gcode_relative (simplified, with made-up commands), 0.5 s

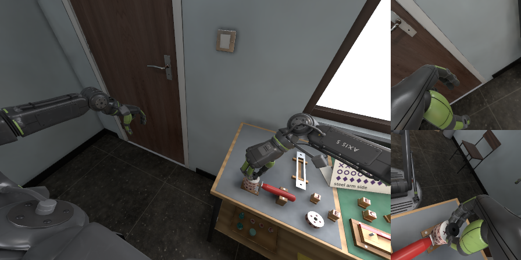R 454 -17 80, 0 -1 -100, -60 80 -1, 19, tips 15 28 124, 24 62 125, 6 63 125, -10 43 56, -22 41 51. L 450 509 105, 0 -1 -100, -100 1 0, 60, tips 15 -9 125, 24 -84 125, 6 -84 126, -10 -40 66, -22 -39 59. Base. Camera 97 40 563, 66 33 -67, 44 -90 0

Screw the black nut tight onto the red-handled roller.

T1 G91 G1 X0.6 Y0.6 Z0.4 A0.6 B0.1 C-44.6 S4.0
T1 M100 (index) -0.5 -1.1 -1.0
T2 G91 G1 X0.0 Y0.0 Z0.0 A0.0 B0.0 C0.0 S60.3
